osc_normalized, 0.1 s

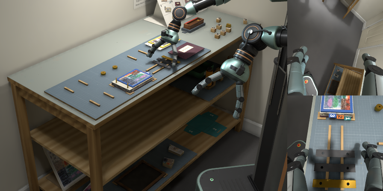R 391 -346 51, 42 35 -84, 70 -72 5, 126, tips 0 -73 145, 12 72 147, -12 72 147. L 379 409 282, 55 31 -77, 80 -44 40, 126, tips 0 75 145, 12 -74 147, -12 -74 147. Base. Camera 798 1475 1008, -15 -83 -53, -99 17 1

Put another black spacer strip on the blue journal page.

[-0.001, 0.001, -0.037, 0.000, 0.000, 0.000, -1.00, 0.000, 0.000, 0.000, 0.000, 0.000, 0.000, 0.000, 0.000, 0.000, 0.000, 0.000, 0.000, 0.000, 0.000, 0.000, -1.00, 0.000, 0.000, 0.000, 0.000, 0.000, 0.000, 0.000, 0.000, 0.000, 0.000, 0.000, 0.000]
